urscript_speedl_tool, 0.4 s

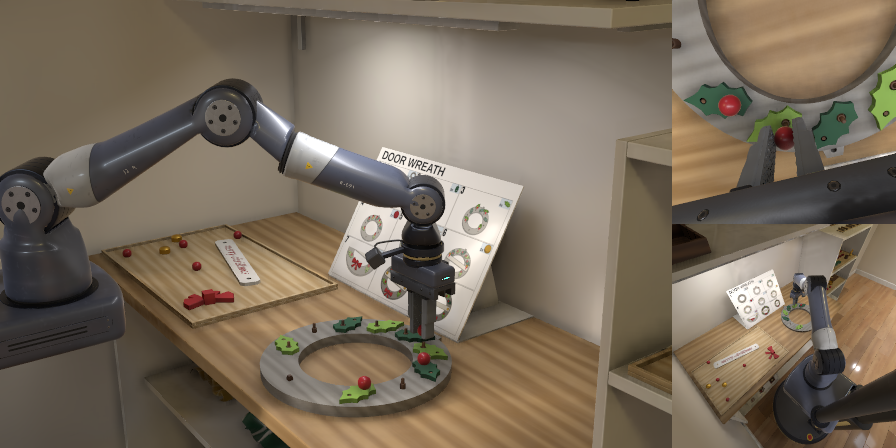R 129 596 1287, 0 100 0, -57 0 82, 19. Base. Camera 1460, -1 30 95, 100 3 0

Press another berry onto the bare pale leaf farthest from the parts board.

speedl(in_tool([0.000, 0.001, 0.021, 0.00, 0.00, 0.00]), a=5)
rq_move(232)
set_base([0.000, 0.000, 0.000])
